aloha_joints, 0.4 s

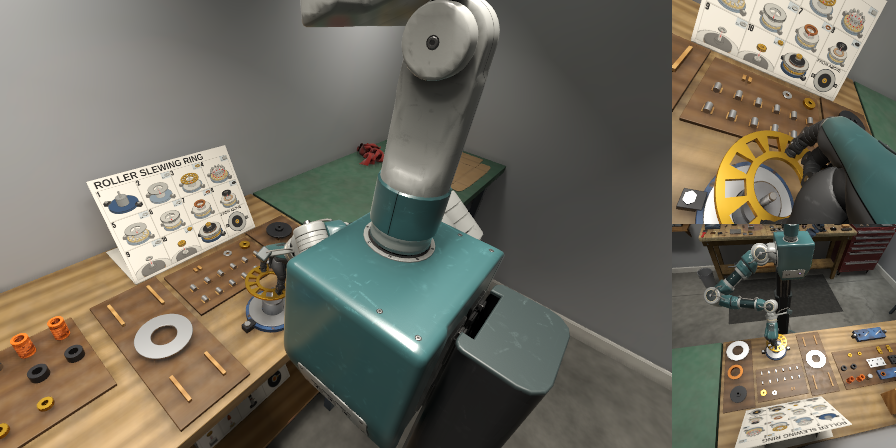R joints 35 57 -66 136 16 -84 90, 417 -130 119, 7 13 -99, 97 -26 3, 45, tips 15 6 124, 15 87 125, 6 45 63, -10 43 56, -22 42 51. Torso joints 820. Base. Camera -78 294 757, 49 -66 -57, -75 -65 11
[0.618, 0.993, -1.147, 2.377, 0.272, -1.464, 1.579, 0.47, 0.015, 0.006, 0.124, 0.015, 0.087, 0.125, 0.006, 0.045, 0.063, -0.010, 0.043, 0.056, -0.022, 0.042, 0.051, 0.820, 0.000, 0.000, 0.000]

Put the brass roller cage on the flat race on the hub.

[0.576, 1.009, -1.162, 2.361, 0.228, -1.420, 1.591, 0.31, 0.016, 0.033, 0.121, 0.017, 0.060, 0.122, 0.006, 0.045, 0.063, -0.011, 0.042, 0.056, -0.021, 0.041, 0.051, 0.820, 0.000, 0.000, 0.000]
